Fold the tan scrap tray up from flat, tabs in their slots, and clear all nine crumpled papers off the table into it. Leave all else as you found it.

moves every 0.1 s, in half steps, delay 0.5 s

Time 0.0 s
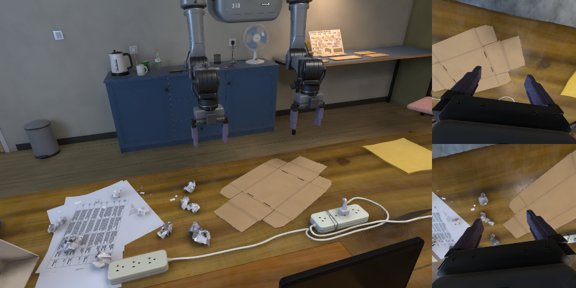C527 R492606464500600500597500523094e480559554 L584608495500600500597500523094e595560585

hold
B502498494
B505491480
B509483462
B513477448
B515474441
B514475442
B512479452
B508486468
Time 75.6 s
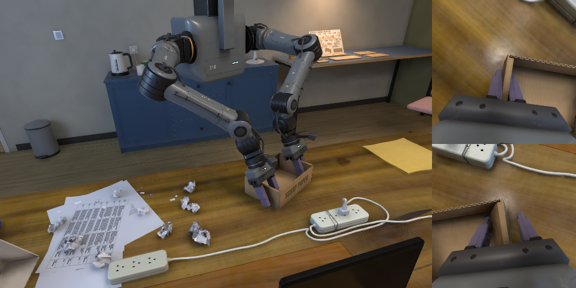C527 R543650436536587465429501429055e455547453 L581650475534588468429502430013e593542542

R499504496495500494460
R497502494493498495460
R497502494492498497500
R495504494494498500500
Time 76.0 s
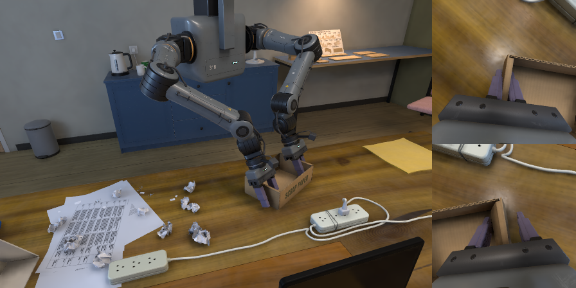C527 R542651436533588466429500430055e456548453 L581650475534588468429502430013e593542542

R492506491493500501460
R484508485490502504470
R484510485488502505500
R486510488487502509500
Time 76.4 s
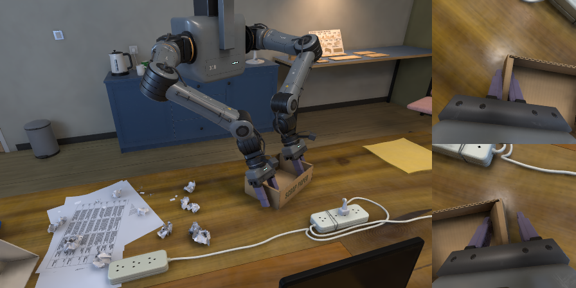C527 R542650436533588465429499430055e456547453 L581650475534588468429502430013e593542542

R488512489484502512500
R488512489482502510500
R488512489484502512500
R486514488484502512500
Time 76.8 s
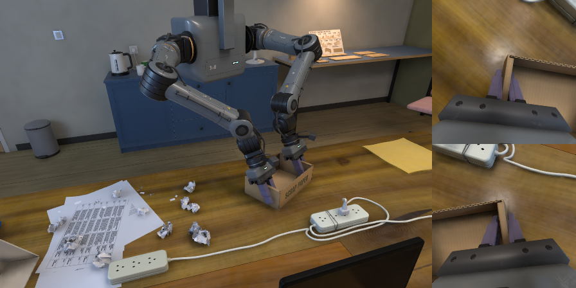C527 R543650436534587466430500429021e456547453 L581650475534588468429502430013e593542542

R486514488484502512500
R486514488484502512500
hold
hold
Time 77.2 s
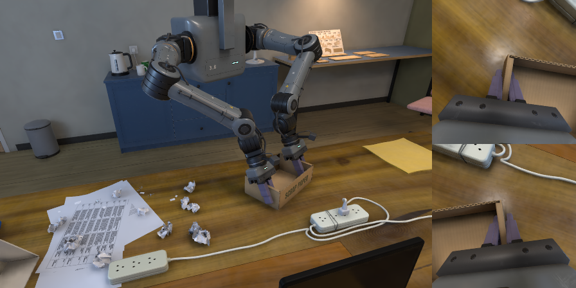C527 R542649435530587461430492429015e458547453 L581650474534588468429502430013e593542542

R488518489488504508510
R488522489488504508504
R488526489
R488528489490504507500
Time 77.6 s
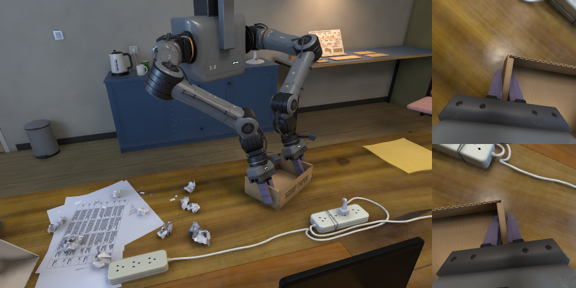C527 R542649435528586458431487429017e460547453 L581650474534588468429502430013e593542542

R490526492
R492524494
R492526494
R492528494493502498500
hold
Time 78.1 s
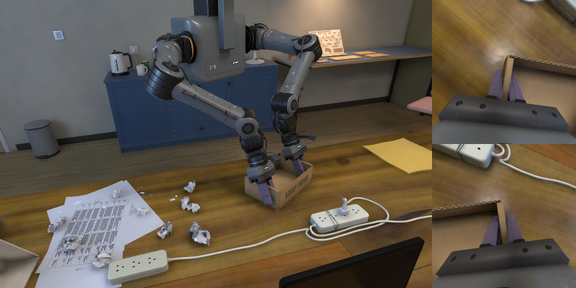C527 R541650434526586457431486429026e461547453 L581650474534588468429502430013e593542542

hold
hold
R496526496496502493517
R499526499502502487500
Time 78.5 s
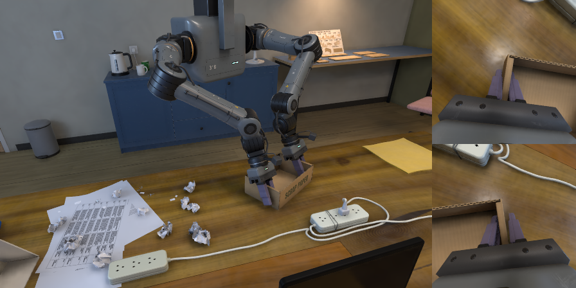C527 R541650434524587457431485430023e462547454 L581650474534588468429502430013e593542542

R501524501505502485500
R504520502504500483500e476510500
R505514503502500482500e475502499
R505508503501498486500e477502499
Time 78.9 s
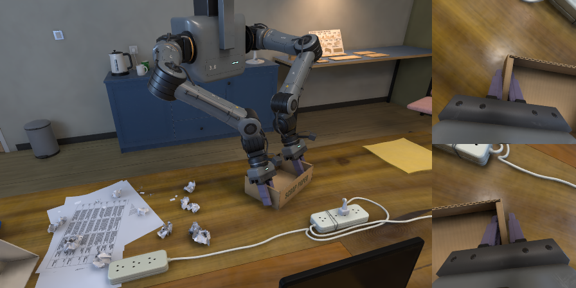C527 R541651434524587457431485430023e462547454 L581650474534588468429502430013e593542542

R503504503
R501498501496498493500
R500496500
R500494500
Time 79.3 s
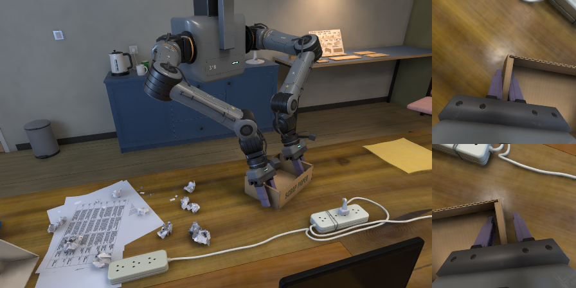C527 R542651435529589464429495430040e458547453 L581650474534588468429502430013e593542542

hold
hold
hold
R500500503499500499505 L503512506503498495532
